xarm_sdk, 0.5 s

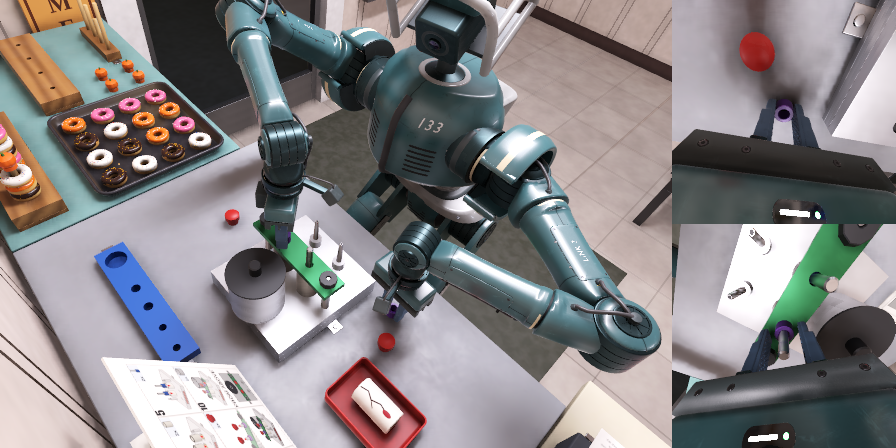R 422 12 138, 0 -1 -100, 70 72 0, 38. L 309 217 19, 0 0 -100, 2 -100 0, 23. Base. Camera 716 426 771, -46 -45 -76, -76 64 8
right.set_servo_cartesian([421.9, 12.4, 138.1, -179.9, 0.3, 135.9])
right.set_gripper_position(295)
left.set_servo_cartesian([309.1, 217.1, 19.5, 179.9, 0.1, 1.1])
left.set_gripper_position(180)
base.move(0.0, 0.0, 0.0)

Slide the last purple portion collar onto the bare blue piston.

right.set_servo_cartesian([422.9, -21.4, 228.1, -179.9, 0.3, 136.4])
right.set_gripper_position(373)
left.set_servo_cartesian([330.3, 191.3, 90.1, 180.3, 0.2, 1.0])
left.set_gripper_position(2)
base.move(-0.1, -0.1, 0.0)
